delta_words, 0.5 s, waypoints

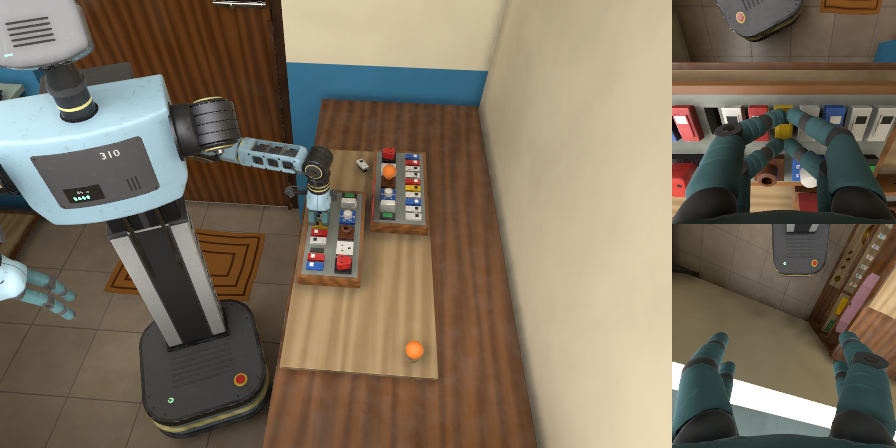R -507 705 411, 0 100 0, 95 0 30, 112, tips 19 -66 131, 19 66 131, -19 66 131, -19 -66 131. L -45 1056 920, 1 100 0, 9 0 100, 0, tips 19 10 130, 19 -5 128, -19 -6 129, -19 6 129. Base. Camera 1132, 0 76 65, 100 0 0

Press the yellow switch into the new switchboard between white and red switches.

R right 1 tipaway 0i500500500r500500500 L left 1 down 12 tipaway 0 open 22t500508502i500481506m500483505r500517505 B500500500
